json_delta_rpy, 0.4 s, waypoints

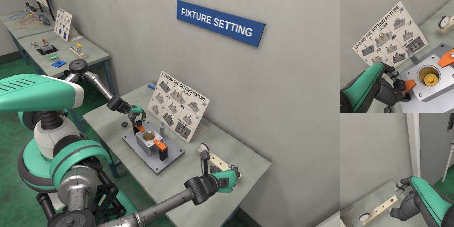R 437 -527 288, 59 49 -64, 64 -77 1, 44, tips 15 17 124, 24 76 125, 7 77 125, -10 40 66, -21 39 59. L 414 9 155, 0 0 -100, -100 0 0, 31, tips 15 -24 124, 24 -69 126, 6 -70 125, -10 -40 60, -21 -40 55. Base. Camera 8 -691 963, 50 53 -68, 73 -68 0

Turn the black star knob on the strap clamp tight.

{"right": {"position": {"x": 0.2, "y": 0.6, "z": -0.4}, "thumb": {"thumb_x": 0.0, "thumb_y": 0.8, "thumb_z": 0.0}, "index": {"index_x": 0.0, "index_y": 0.1, "index_z": 0.9}, "middle": {"middle_x": 0.0, "middle_y": -0.3, "middle_z": 0.1}, "ring": {"ring_x": 0.0, "ring_y": -0.4, "ring_z": -0.1}, "little": {"little_x": 0.4, "little_y": 0.0, "little_z": 0.0}}, "left": {"position": {"x": -0.3, "y": 0.4, "z": -0.8}, "rotation": {"roll": 0.0, "pitch": 0.0, "yaw": -20.4}, "grip": 0.17, "thumb": {"thumb_x": 1.2, "thumb_y": -16.9, "thumb_z": -4.0}, "index": {"index_x": -1.6, "index_y": 11.7, "index_z": -2.9}, "middle": {"middle_x": -0.2, "middle_y": 9.6, "middle_z": -3.0}, "ring": {"ring_x": 0.0, "ring_y": -1.0, "ring_z": -2.9}, "little": {"little_x": -0.1, "little_y": -1.1, "little_z": -2.7}}, "base": {"forward": -0.1, "left": 0.2, "turn_left": 0.1}}
